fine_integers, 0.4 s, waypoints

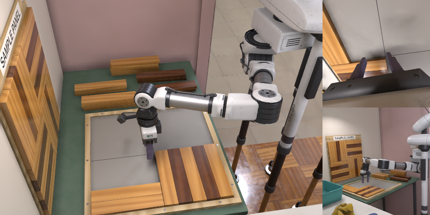R 730 196 63, 2 11 -99, -10 -99 -11, 57. Base. Camera 904 984 977, -20 -72 -67, -96 27 0
72950,19625,6290,-30245,1508,-187,5740,0,0,0

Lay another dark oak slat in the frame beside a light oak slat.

65242,6799,6632,-30700,1348,-80,5740,-4,-4,0
